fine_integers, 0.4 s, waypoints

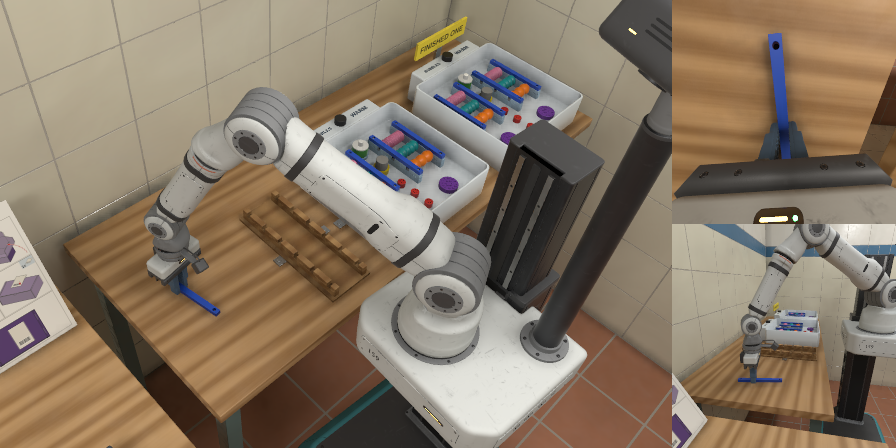R 332 -484 12, 0 0 -100, 97 25 0, 13. Base. Camera 712 370 1255, -47 -47 -75, -76 65 7
33247,-48394,1204,-19191,-24843,-31,1281,0,0,0

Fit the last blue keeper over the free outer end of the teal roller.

30599,-48324,7760,-19349,-24740,-59,0,20,-1,0
